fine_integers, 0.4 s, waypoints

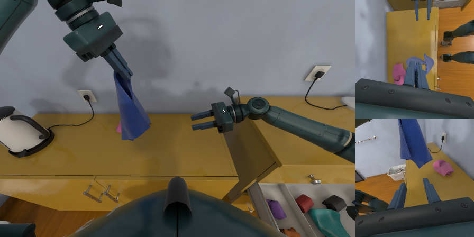R 426 -64 486, 1 95 -31, 100 -1 1, 40. L 438 142 664, 14 -36 -92, -95 21 -22, 4. Base. Head 0 43. Camera 112 0 799, 73 0 -68, 0 -100 0
42586,-6431,48596,-14468,-14416,-10537,3998,43771,14198,66411,18157,-23566,5670,397,0,0,0,-13,7516

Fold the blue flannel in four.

42850,-3960,48782,-13620,-15063,-9848,3598,44389,14196,66180,15898,-24804,5441,0,7,5,0,1,7516
